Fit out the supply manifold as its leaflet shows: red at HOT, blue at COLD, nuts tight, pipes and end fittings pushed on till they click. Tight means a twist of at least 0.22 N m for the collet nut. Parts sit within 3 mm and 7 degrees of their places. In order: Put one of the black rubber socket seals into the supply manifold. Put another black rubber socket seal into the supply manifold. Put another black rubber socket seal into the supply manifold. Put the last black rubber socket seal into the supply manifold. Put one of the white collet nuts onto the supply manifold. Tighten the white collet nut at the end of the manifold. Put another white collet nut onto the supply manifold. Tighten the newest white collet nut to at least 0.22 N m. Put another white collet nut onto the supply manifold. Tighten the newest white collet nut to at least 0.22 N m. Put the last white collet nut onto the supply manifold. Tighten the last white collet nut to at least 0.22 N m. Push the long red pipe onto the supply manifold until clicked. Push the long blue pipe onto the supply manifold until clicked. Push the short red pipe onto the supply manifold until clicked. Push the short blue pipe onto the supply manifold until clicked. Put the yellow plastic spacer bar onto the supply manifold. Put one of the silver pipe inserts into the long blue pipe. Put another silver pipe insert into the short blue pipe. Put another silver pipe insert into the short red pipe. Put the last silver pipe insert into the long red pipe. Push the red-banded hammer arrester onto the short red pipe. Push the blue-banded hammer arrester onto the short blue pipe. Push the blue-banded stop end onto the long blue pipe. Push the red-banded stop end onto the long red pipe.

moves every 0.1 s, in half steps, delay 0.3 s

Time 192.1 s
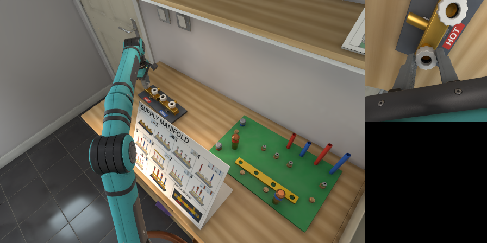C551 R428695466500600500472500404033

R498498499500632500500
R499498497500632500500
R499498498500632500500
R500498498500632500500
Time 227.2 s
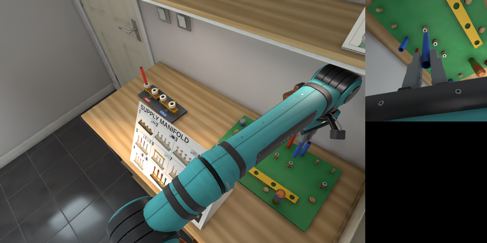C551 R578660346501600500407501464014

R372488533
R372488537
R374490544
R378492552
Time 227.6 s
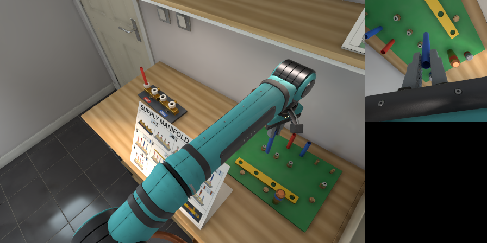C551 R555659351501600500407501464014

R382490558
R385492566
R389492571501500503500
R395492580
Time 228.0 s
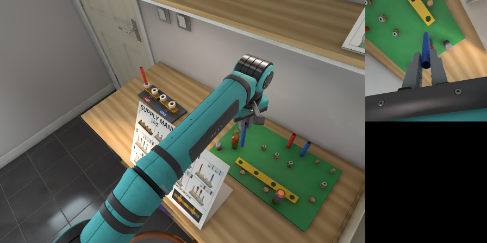C551 R533657359501600500407501465014

R401492586
R405492592
R406494595
R408494596
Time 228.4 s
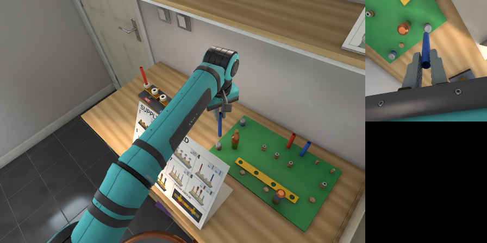C551 R513656372501600500407500465014

R410496596
R412494597
R411496599
R411494599
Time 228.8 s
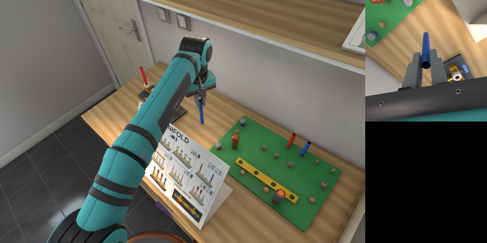C551 R497656389500600500407500464014

R409496598
R413498595
R416502590
R425506580
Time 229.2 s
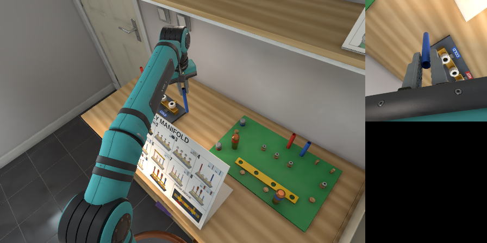C551 R481655407500600500407500465014

R443510560
R462512537
R483508517
R494502504
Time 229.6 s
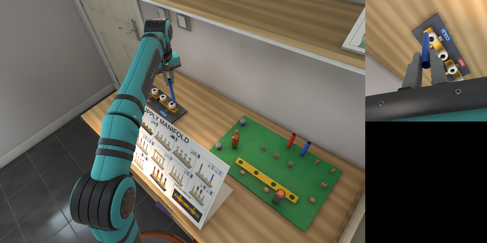C551 R466656423500600500407500464014

hold
hold
hold
hold
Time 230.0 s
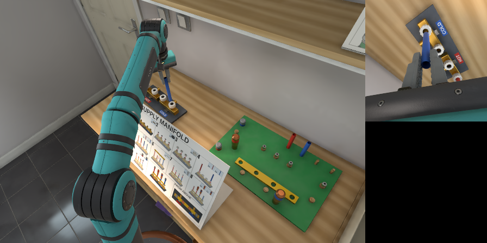C551 R463658427500600500407500464014

hold
R501496496
R503496493
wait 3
R499508497
R499516497
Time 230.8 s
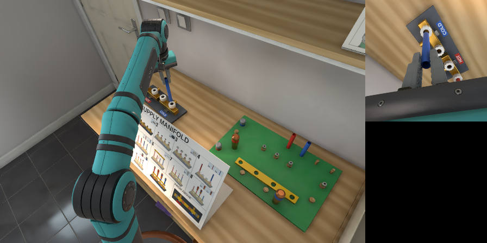C551 R464658426500600500407500464014

R500522496502500501500
R500518496
hold
hold
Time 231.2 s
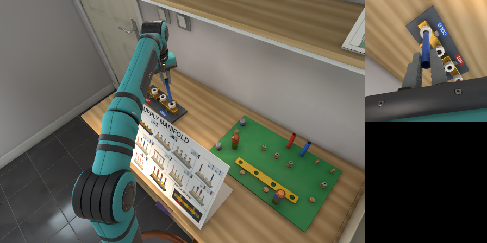C551 R463660426500600500407500464014

R501498498
hold
hold
R499498497
R499500497
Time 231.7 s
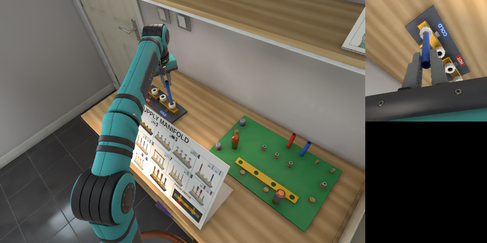C551 R463662426500600501407500464014

R501506498
R501512496
R501520496
R500526496
R499530497
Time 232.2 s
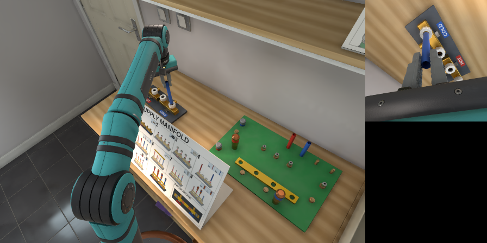C551 R464663426500600501407500464014

R499530497
R499524497
R499518497
R499512497
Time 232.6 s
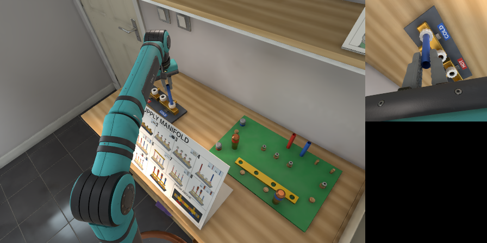C551 R464668426500600501407500464014

R500514500
R500514500
hold
hold
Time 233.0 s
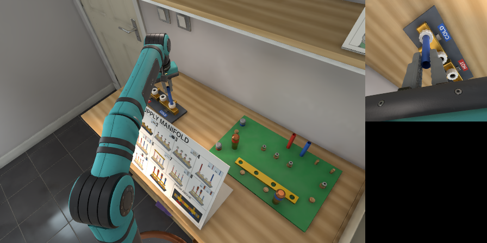C551 R463670426500600501407500464014

R501502498
R501496498
R501494498
hold
hold
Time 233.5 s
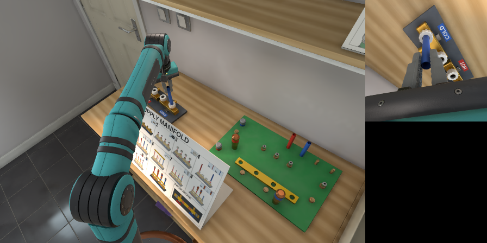C551 R463671426500600501407500465014

R500494496500500500513
hold
hold
hold
hold
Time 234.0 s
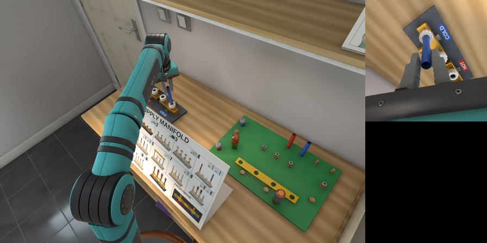C551 R464671426500600501407500465027

hold
R501472498
R501450498
R501432496
R505434493
R525452484
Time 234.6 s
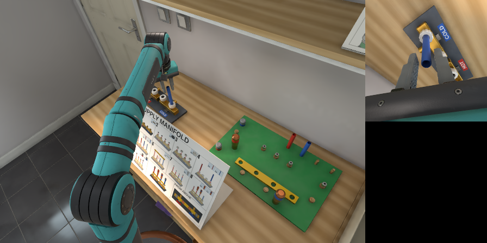C551 R464668426500600501407500465027

R551472472
R583492457
R604502445
R617508440
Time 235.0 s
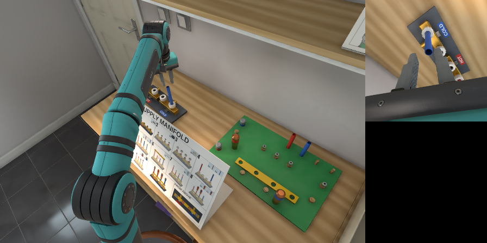C551 R467658424499600501407500464027

R620510438
R620512438499498497500
R620512438
R620514439
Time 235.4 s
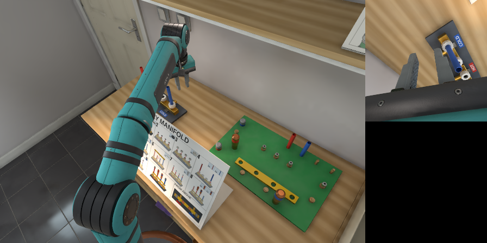C551 R487660415499600501407499464027

R620514439
R621514438
R621514438500498500500
R621512438
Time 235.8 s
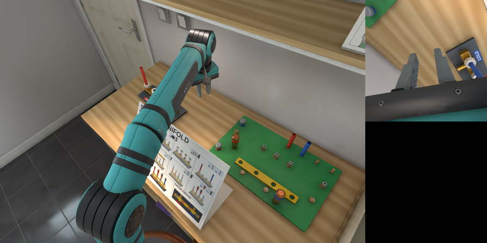C551 R506662406500600500407500464027

R620512440
R620514438499498497500
R620514438
R620514438
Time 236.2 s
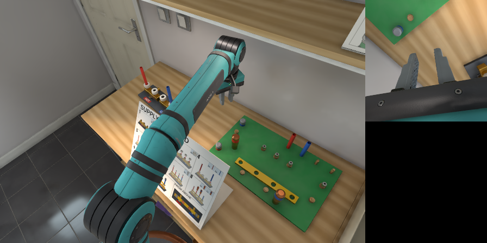C551 R527665395499600501407499463027

R620512439
R619514441
R619516441
R619518441
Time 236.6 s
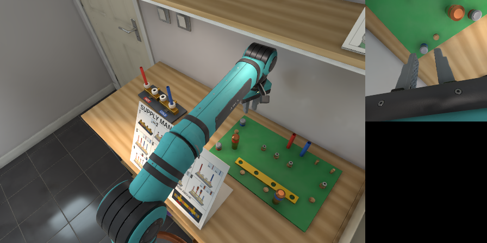C551 R551668383500600500407500462027

R617524440
R607534444
R593538452
R564540466
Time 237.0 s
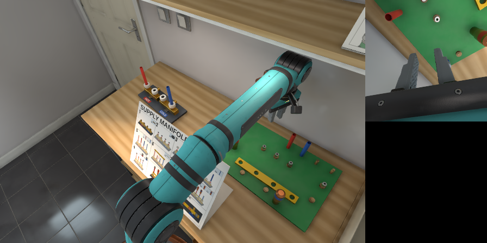C551 R570671374500600500407500462027

R536534480
R512522492
hold
R500500500500498500500
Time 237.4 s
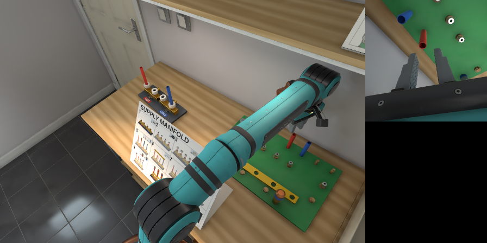C551 R585678366500600500407500462027

hold
hold
R498518499
R498540499
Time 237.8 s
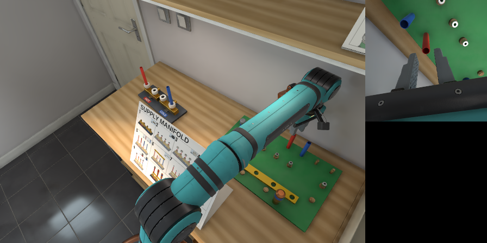C551 R587680366500600500408500461027

R498558499
R498556499
R498538499
R498520499
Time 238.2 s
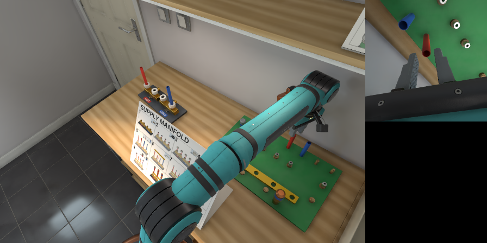C551 R587685366500600500408500461027

R498506499
hold
hold
R498498499500500500493
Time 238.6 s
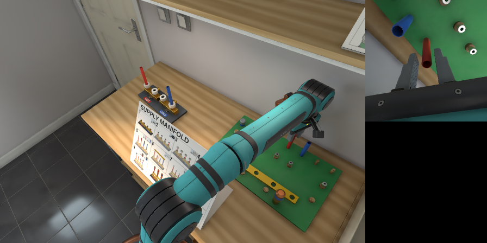C551 R587692366500600500408500461027

hold
hold
hold
R498496499501500498488
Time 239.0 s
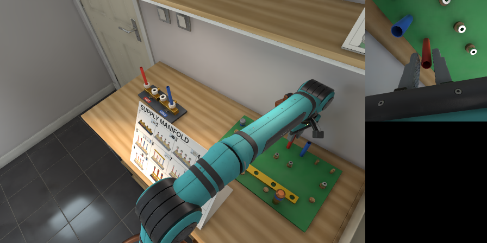C551 R587692366500600500408500461020

hold
hold
hold
hold
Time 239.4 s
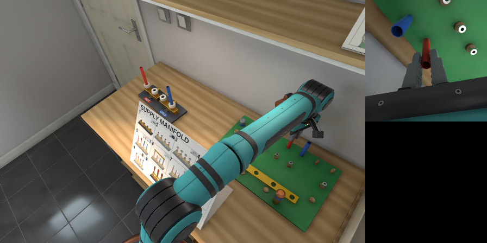C551 R587692366500600500408500461014

hold
hold
hold
R497498501
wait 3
R498474499
R498450499
